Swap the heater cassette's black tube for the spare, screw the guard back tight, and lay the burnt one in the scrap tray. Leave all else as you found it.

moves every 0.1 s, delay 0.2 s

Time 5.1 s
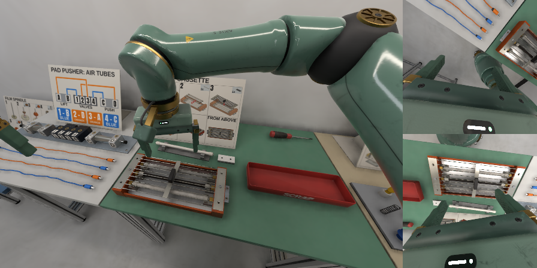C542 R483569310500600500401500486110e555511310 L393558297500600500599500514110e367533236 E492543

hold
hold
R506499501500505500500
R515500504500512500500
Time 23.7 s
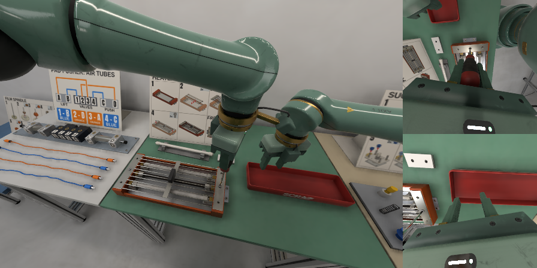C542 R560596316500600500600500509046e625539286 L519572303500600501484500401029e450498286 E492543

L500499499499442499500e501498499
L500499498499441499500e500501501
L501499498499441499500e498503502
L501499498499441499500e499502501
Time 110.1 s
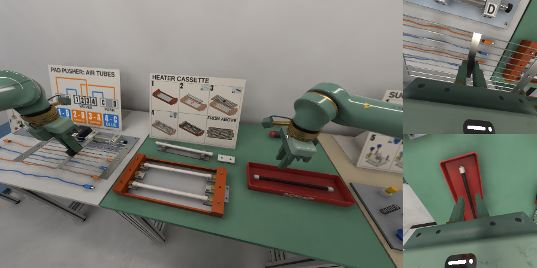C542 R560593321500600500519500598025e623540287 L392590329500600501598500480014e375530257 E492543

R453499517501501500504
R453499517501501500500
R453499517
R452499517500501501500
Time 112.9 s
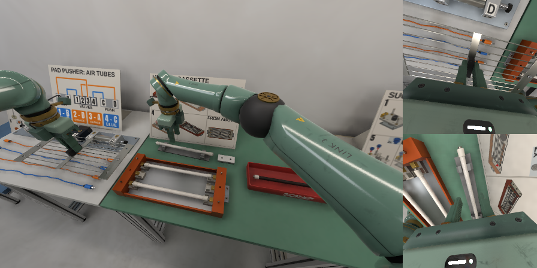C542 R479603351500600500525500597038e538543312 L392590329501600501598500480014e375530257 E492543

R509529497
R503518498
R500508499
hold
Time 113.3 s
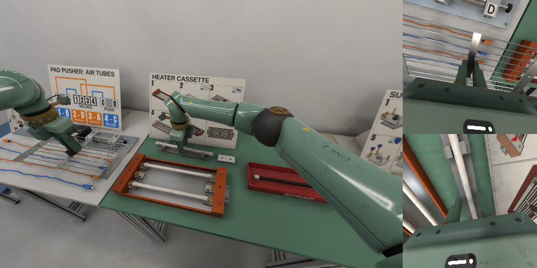C542 R483614350500600500525500597038e544551313 L392589328501600501598500481014e375530257 E492543

hold
R501499499500499500462
hold
hold
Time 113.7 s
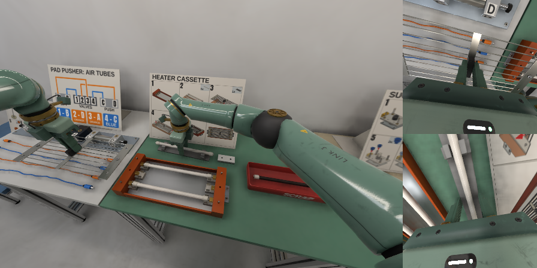C542 R483615350500600500524500597013e544552313 L392589328501600501598500480014e375530257 E492543

hold
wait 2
R500493499
R500485499
R500474499
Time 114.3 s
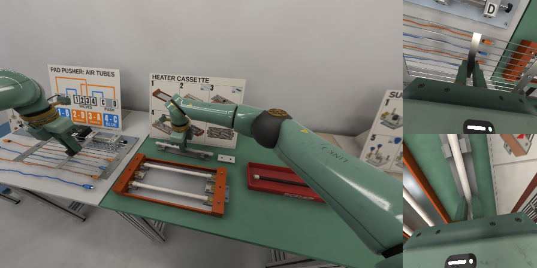C542 R483614350500600500524500597011e544551313 L392589328501600501598500480014e375530257 E492543

R500467496
R497464480500500501500
R494468463500499502500
R492480450500498502500
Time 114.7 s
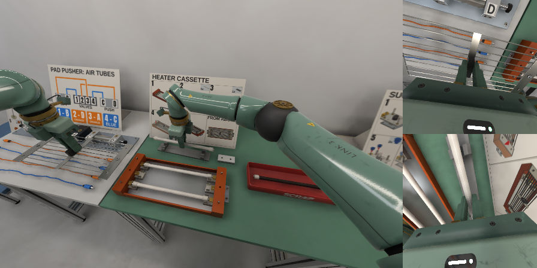C542 R482603348500600500524500597011e547543314 L392590328501600501598500480014e375530257 E492543

R490494441500497502500e511507501
R490504439500497503500
R490510443500497503500
R494520462
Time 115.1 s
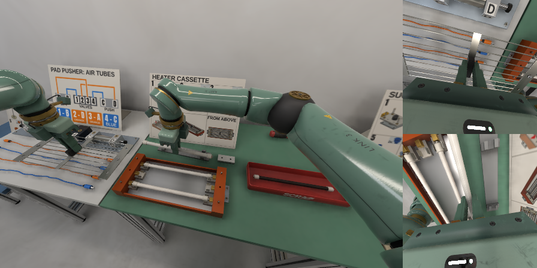C542 R478597323495600502521499598011e552545315 L392590328501600501598500480014e375530257 E492543

R497529480499499501500
R498526492
R500516498
R500510499
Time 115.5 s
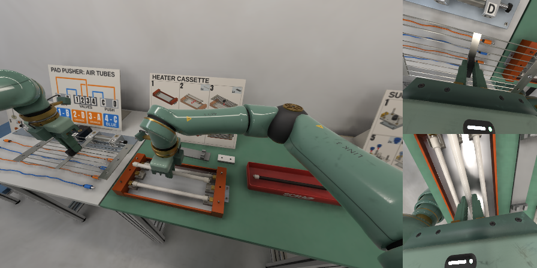C542 R476606312494600501519500598011e552552314 L392590328501600501598500480014e375530257 E492543

R500508499
hold
hold
hold
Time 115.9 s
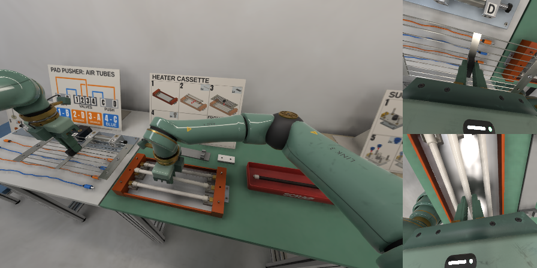C542 R476611312494600501519500598011e552554314 L392589328501600501598500480014e375530257 E492543

R501500499
R502500500
R503500500
R503499499
R502499498
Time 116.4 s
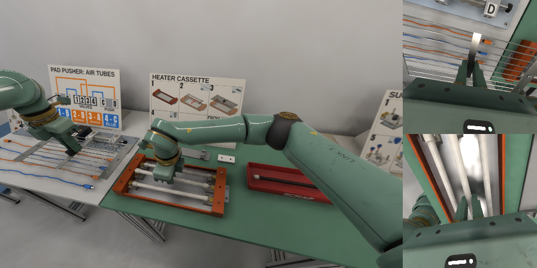C542 R477611312494600501519500598011e552554314 L392590328501600501598500480014e375530257 E492543

R502499499
R503499499
R503499499
R503499499
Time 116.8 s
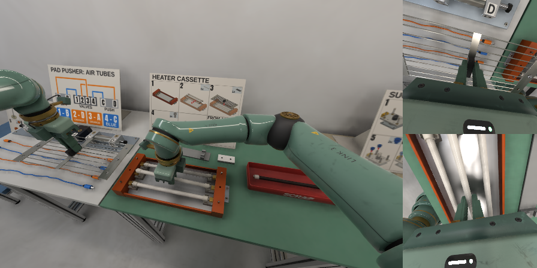C542 R477611312494600501519500598011e553554314 L392590328501600501598500480014e375530257 E492543

R503500499
R500500499
hold
hold
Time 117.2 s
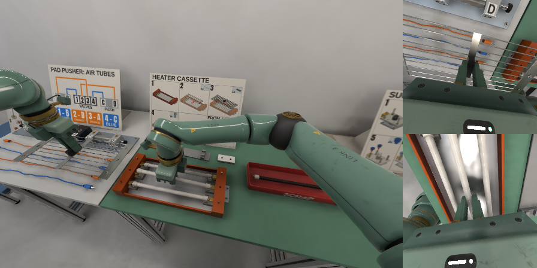C542 R478611312494600501519500598011e554554314 L393590328501600501598500480014e375530257 E492543

R501499500
hold
hold
hold
R500502499500500498500
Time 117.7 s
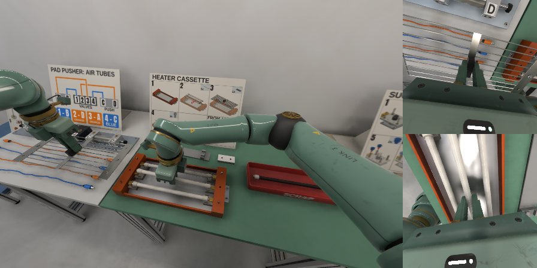C542 R478611312493600501519500598011e554554314 L392590328501600501598500480014e375530257 E492543

R500504499500500497500
R500504500500500496500
R500504500499500497500
R500504499499500498500
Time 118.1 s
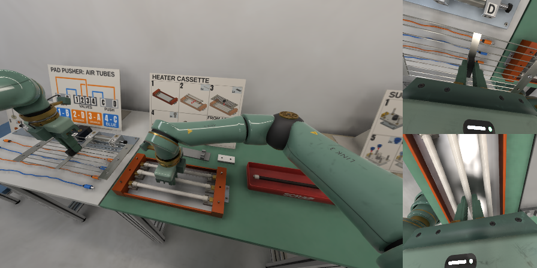C542 R478612312498600501519500598011e551554314 L392590328501600501598500480014e375530257 E492543

R501504499500500499500
R501504499
R500504499
R500499499
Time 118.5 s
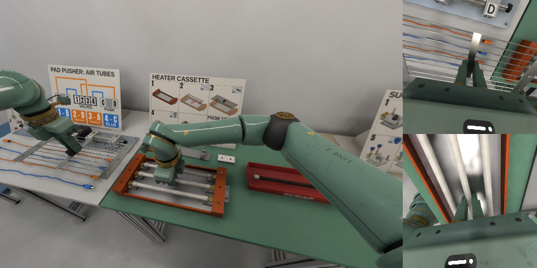C542 R478614312500600500519500598011e550554314 L392589328501600501598500480014e375530257 E492543

R500499499500500500500
hold
hold
hold
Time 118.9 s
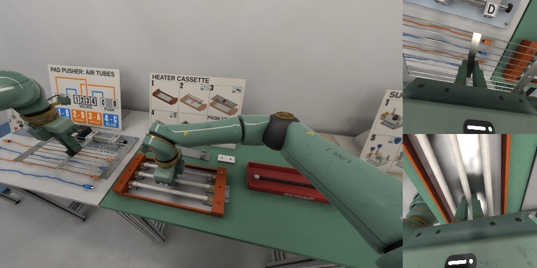C542 R478614312500600500519500598011e550554313 L392589328501600501598500480014e375530257 E492543

hold
R500500499500500500517
hold
hold
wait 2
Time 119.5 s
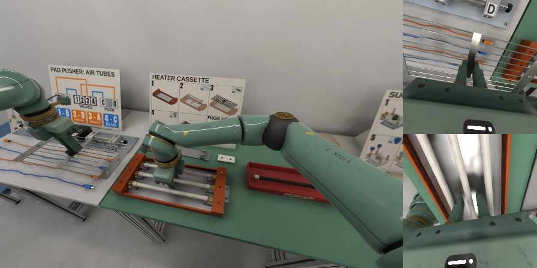C542 R478614312500600500519500598028e550554313 L392590328501600501598500480014e375530257 E492543

hold
R501498500
R501493500
R500485499
R500475499
R501466499 L501498499
R511459502500505500500 L507498498
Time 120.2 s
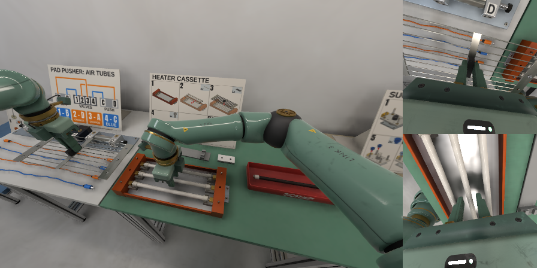C542 R478608312500600500519500598028e550550314 L392590328501600501598500480014e375530257 E492543

R524456506500511500500 L515499496
R541467511500519500500 L529499494
R554484515500527500500e551498501 L543498492
R560496516499530500500e557507496 L552498490
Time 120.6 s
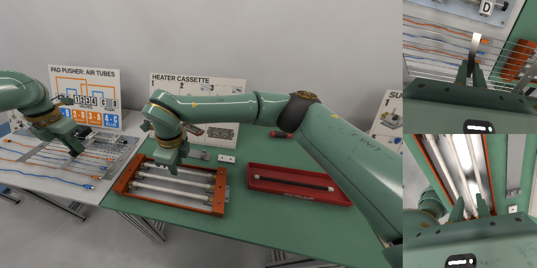C542 R488591315499600501535499594028e560540316 L399590327500600501598500481014e376530258 E492543

R562500516499531499500e559507491 L554499489
R562500516499531499500e556505487 L555500488
R562501516500531499500e555505483 L555500488
R562500517500530499500 L555499489
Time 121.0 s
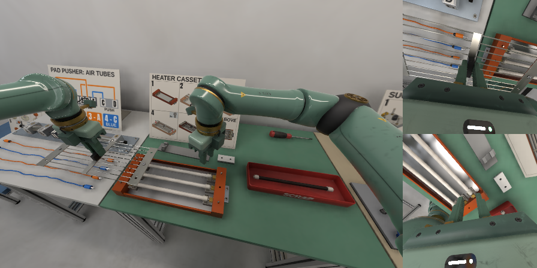C542 R517590323499600500576501565028e585543313 L425590322500600501598500481014e379527264 E492543

R563500517500531499500 L555499489
R562500516500531499500 L555499489
R561500516500530499500 L554499489
R562501517500531499500 L554499488
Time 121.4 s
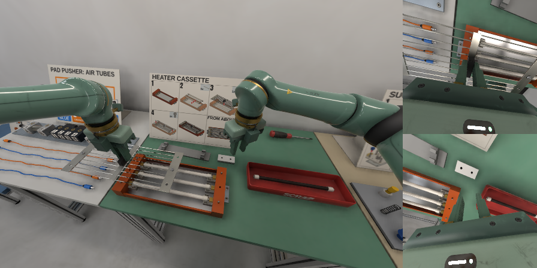C542 R543590331500600501597500524028e606544303 L449590317500600501598500481014e389523274 E492543

R561501519500533500503 L555499489
R558501524500537500500 L553504489
R556501529500540499506 L548510490
R553501534500543499500 L533516493
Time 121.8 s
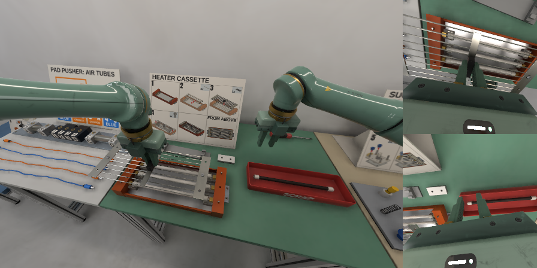C542 R566590339499600500598501480031e620544291 L469591313500600500598500481014e404520285 E492543

R551502536500546499504 L515519497
R549502538500547499500 L503516499
R549502539500548499505 L499511500
R549502539501548499500 L500505500
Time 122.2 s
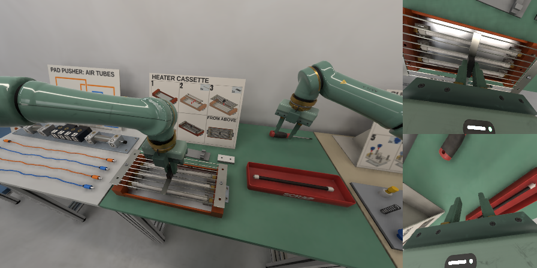C542 R591591356499600499556500417045e621545290 L478599311501600500598499480014e411523290 E492543

R549503538501547499500
R541509532501539499500
R528519523501528499500
R515522513501516499500
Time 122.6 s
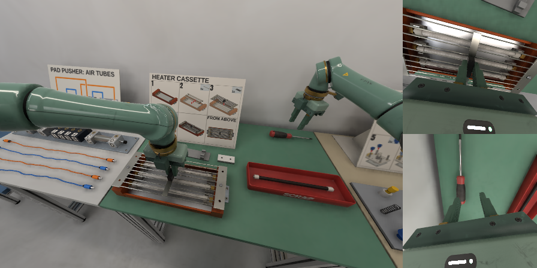C542 R609593370499600499501499400044e612545298 L478600311501600500598499481014e411524290 E492543

R506518505
R501510501
hold
hold
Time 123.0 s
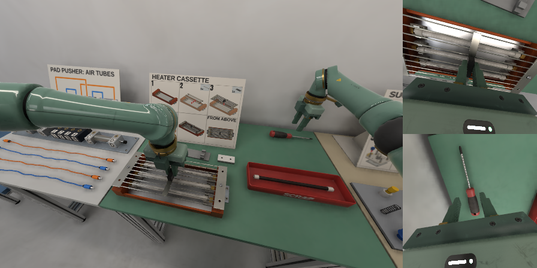C542 R613601373499600500487500401044e608548301 L478600312501600500598499480014e411524290 E492543

hold
L499500500501500500500
L499502500
L500502501
